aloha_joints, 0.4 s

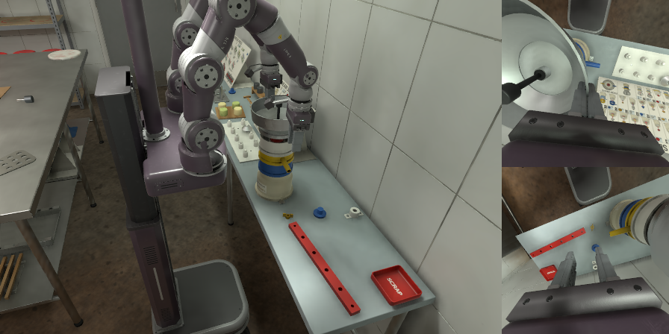R joints -4 4 14 122 1 41 13, 351 -165 1161, -2 1 -100, 16 99 1, 38. L joints -2 13 7 120 11 39 -6, 384 148 1152, 0 -12 -99, 1 99 -12, 5. Torso joints 847. Base. Camera -42 -945 1688, 25 77 -58, 95 -30 1
[-0.044, 0.225, 0.129, 2.100, 0.190, 0.688, -0.111, 0.06, -0.075, 0.072, 0.236, 2.132, 0.014, 0.717, 0.229, 0.40, 0.847, 0.000, 0.000, 0.000]

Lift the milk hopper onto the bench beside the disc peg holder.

[0.108, 0.198, 0.114, 2.087, 0.181, 0.762, -0.247, 0.00, -0.183, 0.110, 0.222, 2.076, 0.067, 0.755, 0.586, 0.40, 0.847, 0.000, 0.000, 0.000]
